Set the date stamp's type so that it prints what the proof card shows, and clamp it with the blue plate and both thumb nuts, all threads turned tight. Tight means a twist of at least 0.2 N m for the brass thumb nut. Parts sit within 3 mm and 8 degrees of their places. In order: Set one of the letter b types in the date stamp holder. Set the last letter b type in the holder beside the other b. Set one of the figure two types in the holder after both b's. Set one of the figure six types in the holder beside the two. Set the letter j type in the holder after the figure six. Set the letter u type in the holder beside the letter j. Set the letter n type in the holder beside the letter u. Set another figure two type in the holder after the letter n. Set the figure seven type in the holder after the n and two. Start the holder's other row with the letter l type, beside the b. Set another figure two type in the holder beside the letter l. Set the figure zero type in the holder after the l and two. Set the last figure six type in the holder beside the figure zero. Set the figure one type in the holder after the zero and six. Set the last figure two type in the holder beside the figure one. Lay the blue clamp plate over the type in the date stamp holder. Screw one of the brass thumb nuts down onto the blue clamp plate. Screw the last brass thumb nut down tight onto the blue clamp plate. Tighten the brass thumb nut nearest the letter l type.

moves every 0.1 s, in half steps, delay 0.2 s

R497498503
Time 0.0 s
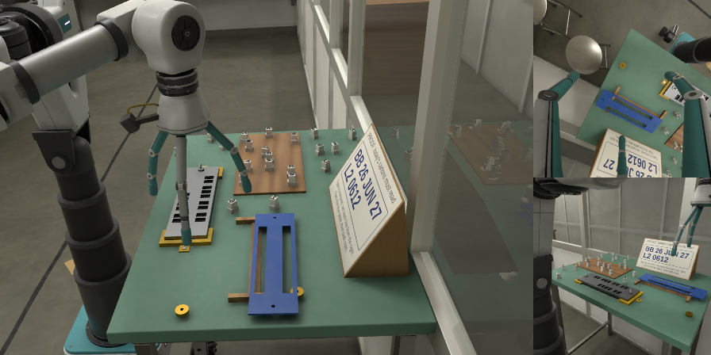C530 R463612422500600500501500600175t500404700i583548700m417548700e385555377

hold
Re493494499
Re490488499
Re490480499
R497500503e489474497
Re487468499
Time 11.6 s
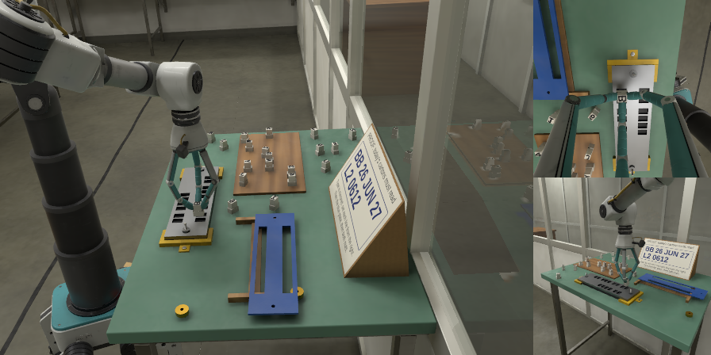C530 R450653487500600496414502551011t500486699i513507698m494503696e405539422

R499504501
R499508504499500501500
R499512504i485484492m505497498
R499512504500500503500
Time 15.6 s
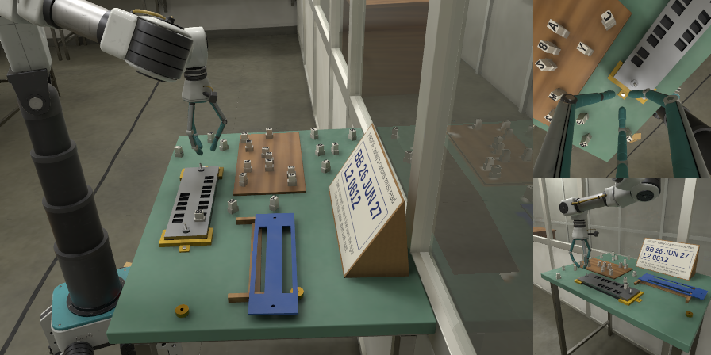C530 R445652559500600498401499483031t500478700i519511700m482511699e446557469

R486498652503456500500
R487500639503460500500
R489504619504468498500
R490518587504476498500
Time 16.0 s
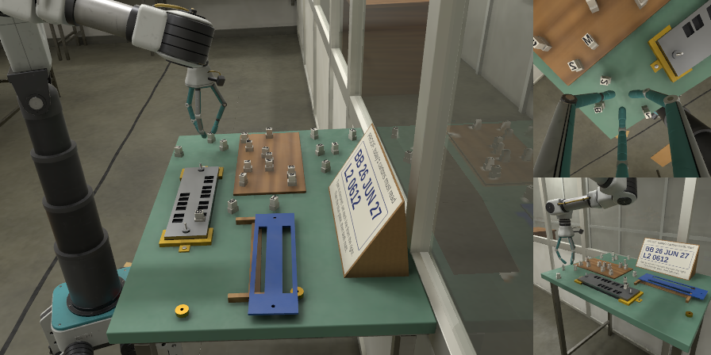C530 R443652583500600498408499461031t500478700i519511700m482511699e453560496

R493526557503484500500
R495522528
hold
hold
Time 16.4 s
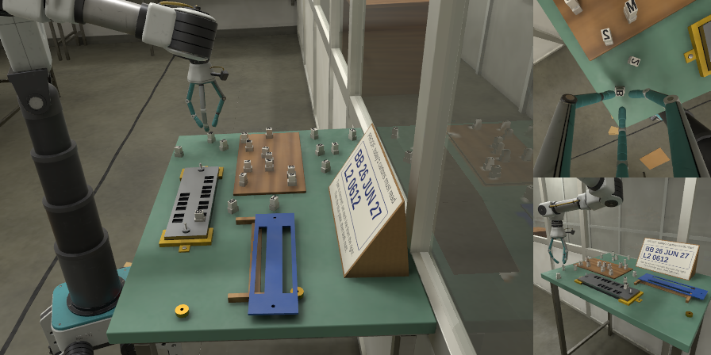C530 R442655601500600499416499445031t500478700i519511700m482511699e453562512

R497498500501500499500
hold
hold
R500516500
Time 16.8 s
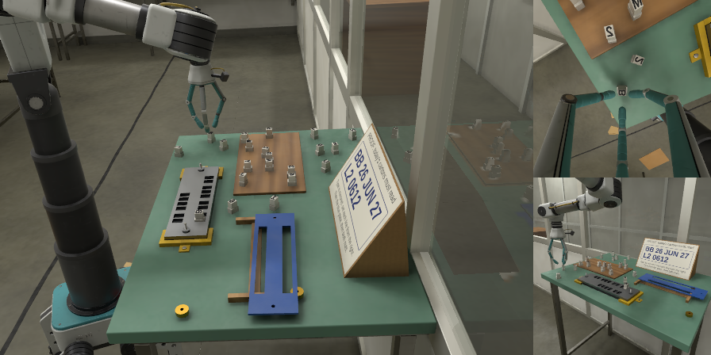C530 R442656602500600500417500445031t500478700i519511700m482511699e452563513

R501530499500502500500
R501534499
R500524500t500503500i497498500m501499501
R497514500t500505500i495497500m503498501
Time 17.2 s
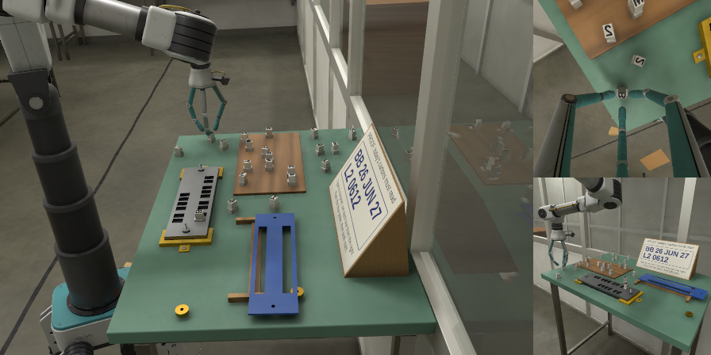C530 R442658602500600500417500445031t500478700i519511700m482511699e452564513

Rt500505500i495497500m504497500
Rt500505500i496498500m505497500
Rt500504499i495497498m505497498
Rt500509497i488493495m511494496
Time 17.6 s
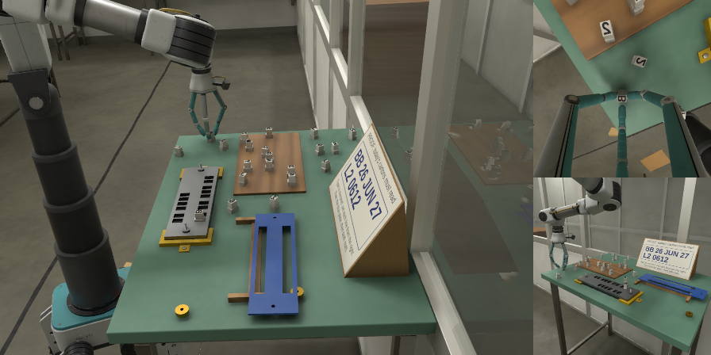C530 R442662602500600500416500445022t500482700i515508700m484509700e451566513

Rt500514495i482488492m516491493
Rt500514495i483487492m514492494
R499498501i485486493m511494495
Rt500508497i491488495m504498498
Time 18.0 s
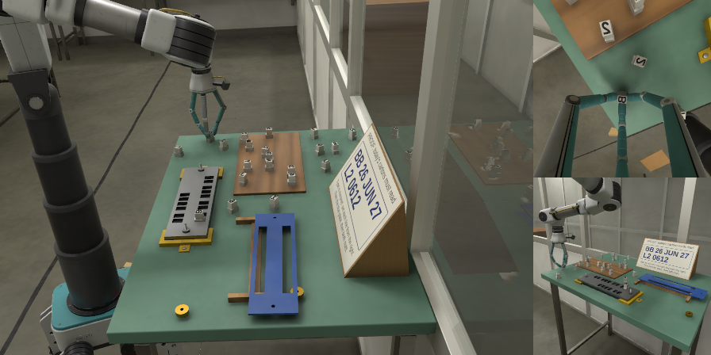C530 R442662601500600500416500445012t500486699i511509699m493504697e451566513

hold
R499500501
Rt500509497
hold
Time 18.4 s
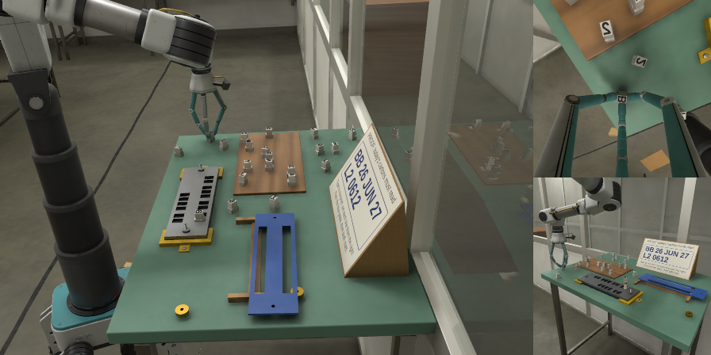C530 R442662602500600500416500445012t500485699i511508699m493504697e451566513

Ri492488495
hold
hold
R499486501i491487496
R497470497
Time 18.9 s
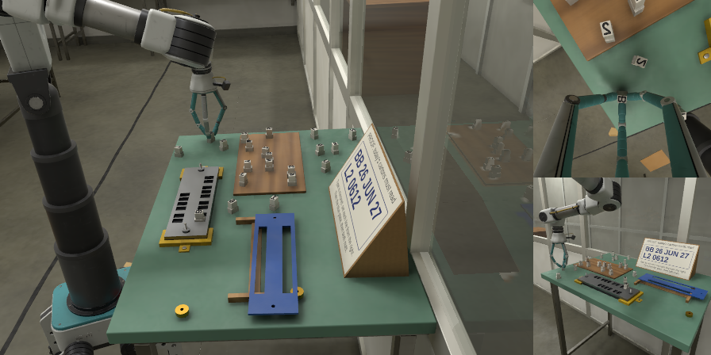C530 R442662602500600500416500445012t500485699i512508699m493504696e451566513

R499434480500506500500
R502412455499512499500e518448446
R505424416499522499500
R505458384497530500500t500510497i490487495m503499499
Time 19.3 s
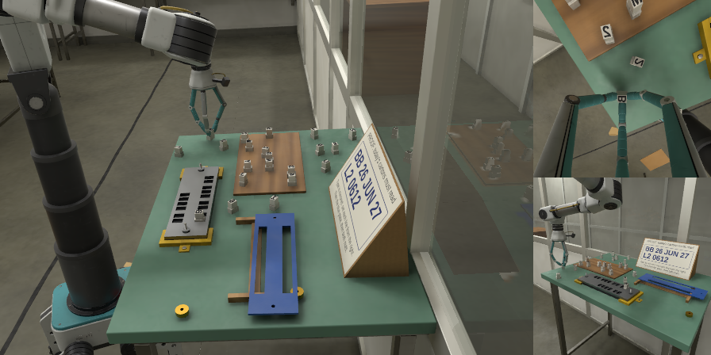C530 R442658600500600500416500446012t500485699i513507699m494504696e452564512

R506486357497538500500t500511497i488486494m505498499
R508494343497542500500
R508498334497544500500t500511496
R508498331497546500500
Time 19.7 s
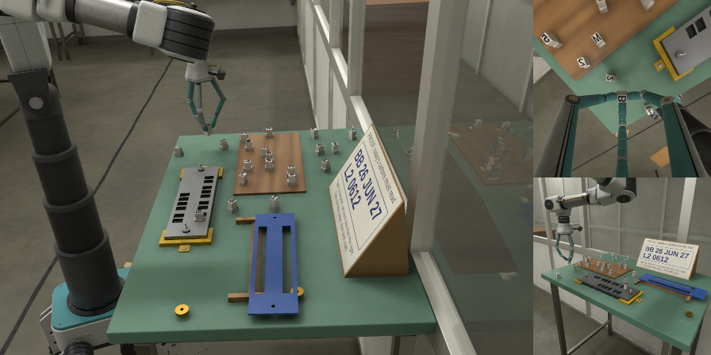C530 R444648582501600500408500461012t500485699i513507699m494504696e453558493

R505498331497546500500
R507498333497546500500
R507498333497544500500e410456354
R509498333496544499500
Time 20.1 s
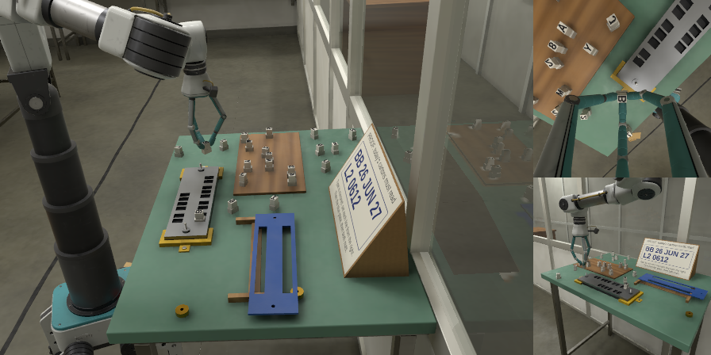C530 R446648556500600499401500484012t500485698i513507699m494504697e444555464

R508496331496544499500i488485493m503497498
R507498336496544499500
R506498348497540497500
R506500368497536497500
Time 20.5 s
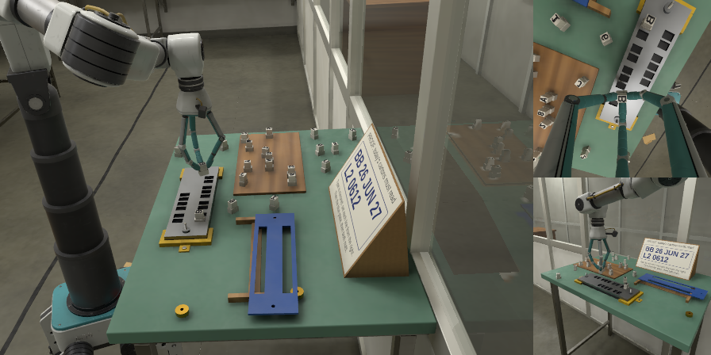C530 R448648521500600497401501516012t500485698i513507699m494504697e427548439

R506504401499528499500
R502514433497518500500
R499526466497510500500t501512496m502498499
R498534487
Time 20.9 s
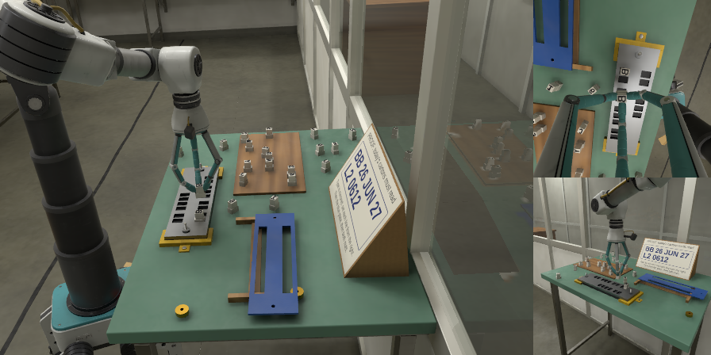C530 R449648499501600497407502536012t500485698i513507699m494504696e410540425

R497526497
hold
R499502501501500499500
hold
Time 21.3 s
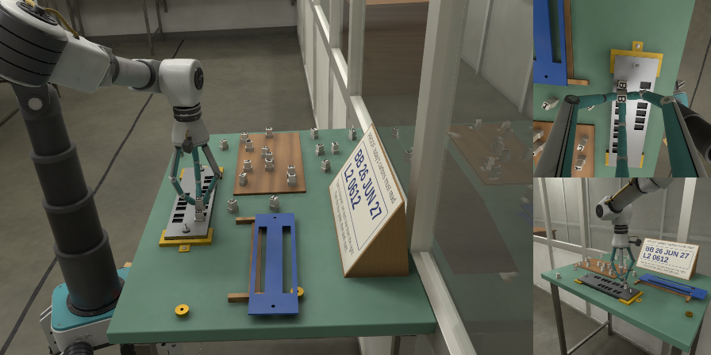C530 R450654492500600495409502542012t500485698i513507699m494504696e408541424

hold
hold
R497502503499508501500i487486493
R499506504499514501500
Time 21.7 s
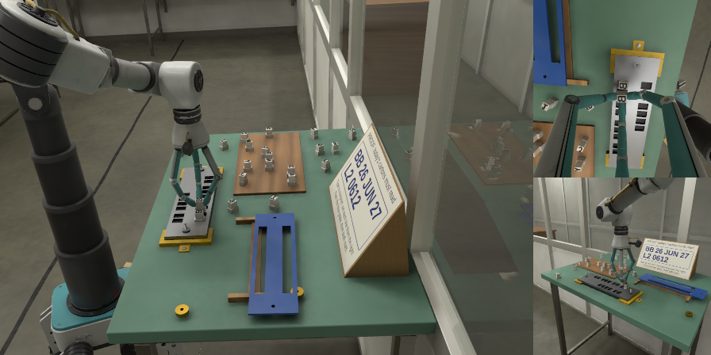C530 R450654492500600496409502542012t500485698i513507699m494504696e408541424

R499510504496518502500
R499510504
R497510503
R497512503500502500500
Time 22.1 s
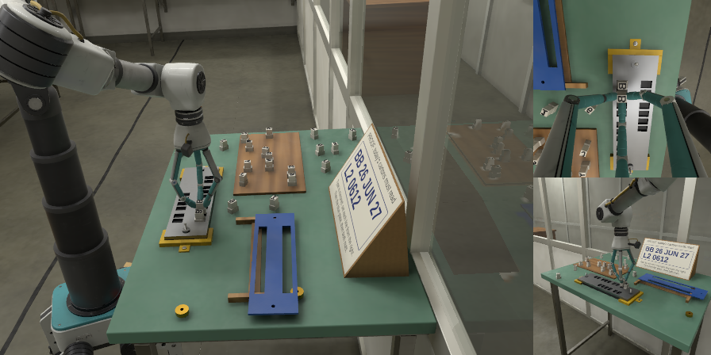C530 R450656492499600495412502548012t500485698i513507699m494504696e410542425

R497512500
R497512500t501512496i487486493m501498499
hold
hold
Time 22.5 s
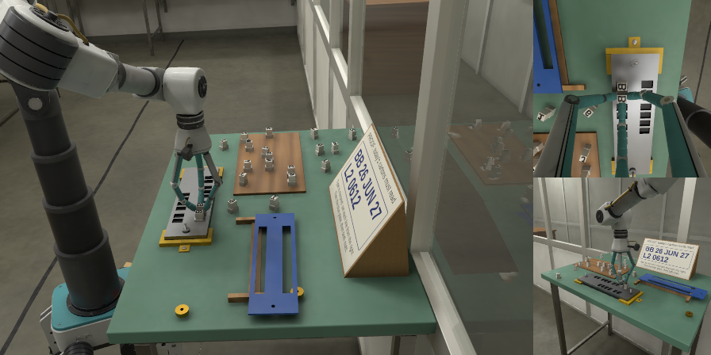C530 R450658492499600494413502550012t500485698i513507699m494504696e411543426

hold
R497498503t501510497i488488494
Rt500504499i495495498m501499500
Rt500499500i501500500m499500500
Rt500499500i501500500m499501500
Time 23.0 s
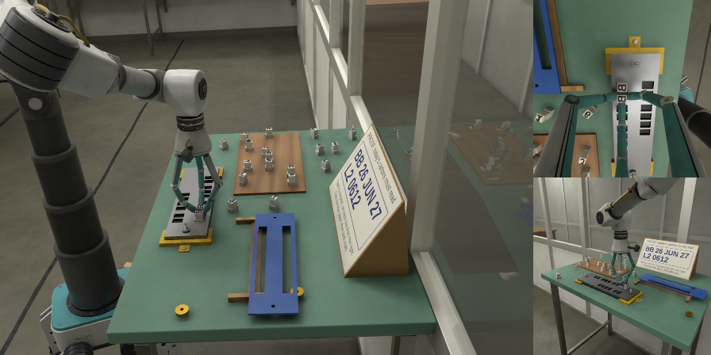C530 R450659492499600495413502550012t500485698i512507699m493504696e411543426

Rt500498500i501500500m498501500
Rt500498500i502501500m498502500
Rm498501500
hold
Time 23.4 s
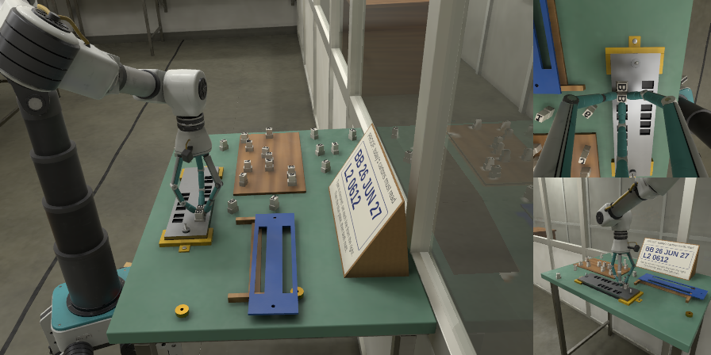C530 R450659493499600495413502550016t500482699i514508699m492505697e411543426

Ri502501500m495503501
R497482500t500499500i502501500m494504502
R497464503t500498500i503501500m493504502
R499456518500496500500t500498501
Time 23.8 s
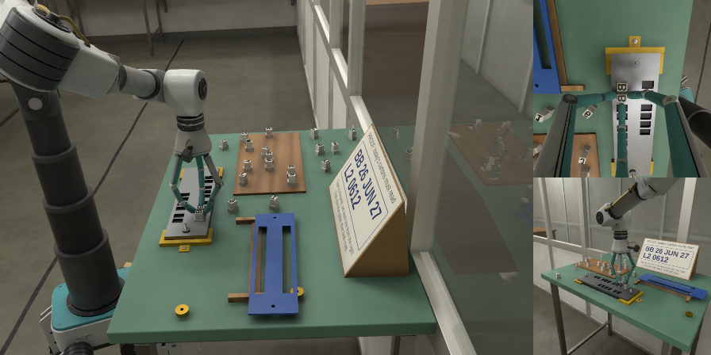C530 R450659493499600495413502550021t500481699i516509699m489506697e411543426

R500460541500490500500t500498501m497502501
R501474578501482501500e546512533
R503486613501474501500
R505494643503468500500
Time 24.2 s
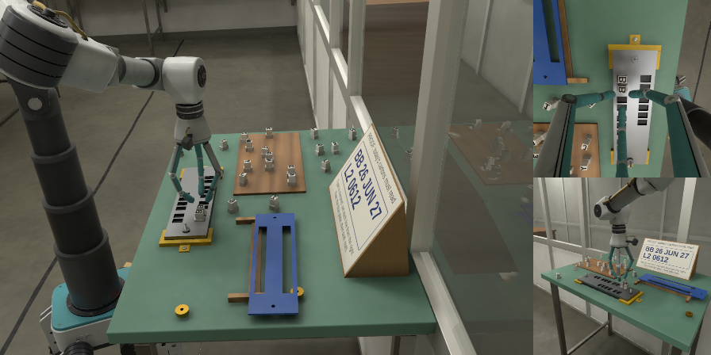C530 R450653497499600495412502547030t500478700i519510699m482510699e411542426

R504496661503464500500
R505496670504460501500e601538609
R505496672504458501500
R505498672503460500500
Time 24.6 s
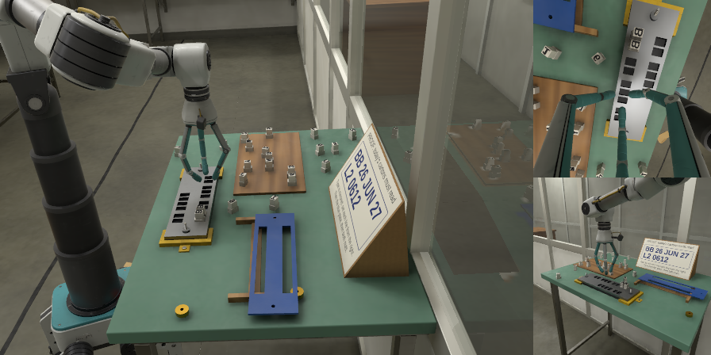C530 R451652522499600496404500529031t500478700i519510699m481511699e426549439

R503498674503460500500
R502498673503460500500
R503496671504460498500
R502498658504462498500e542514636
